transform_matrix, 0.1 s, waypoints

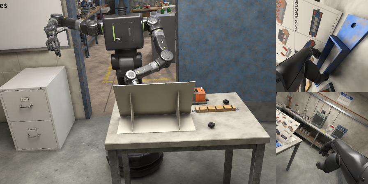R 362 -399 346, 37 26 -89, 89 16 42, 27, tips 14 26 125, 23 68 126, 6 67 125, -10 40 66, -21 39 59. L 551 156 23, 0 58 -82, -100 -1 0, 53, tips 15 -14 125, 24 -82 125, 6 -82 125, -10 -41 57, -21 -40 53. Base. Camera 1994 193 765, -91 -6 -40, -3 100 -7
right matrix: -0.251 0.894 0.372 0.362 0.952 0.159 0.261 -0.399 0.174 0.419 -0.891 0.346; gripper: 0.027; thumb: 0.014 0.026 0.125; index: 0.023 0.068 0.126; middle: 0.006 0.067 0.125; ring: -0.010 0.040 0.066; little: -0.021 0.039 0.059
left matrix: 0.010 -1.000 -0.005 0.551 -0.817 -0.011 0.577 0.156 -0.577 -0.002 -0.817 0.023; gripper: 0.053; thumb: 0.015 -0.014 0.125; index: 0.024 -0.082 0.125; middle: 0.006 -0.082 0.125; ring: -0.010 -0.041 0.057; little: -0.021 -0.040 0.053
base: 0.000 0.000 0.000

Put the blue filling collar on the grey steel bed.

right matrix: -0.251 0.894 0.371 0.362 0.952 0.158 0.264 -0.399 0.177 0.419 -0.890 0.346; thumb: 0.015 0.026 0.125; index: 0.023 0.068 0.125; middle: 0.005 0.067 0.125; ring: -0.010 0.040 0.065
left matrix: 0.003 -1.000 -0.003 0.552 -0.818 -0.004 0.575 0.156 -0.575 0.001 -0.818 0.051; gripper: 0.038; thumb: 0.017 -0.045 0.118; index: 0.023 -0.065 0.123; middle: 0.006 -0.064 0.121; ring: -0.011 -0.042 0.056; little: -0.021 -0.041 0.052
base: 0.000 -0.001 0.000
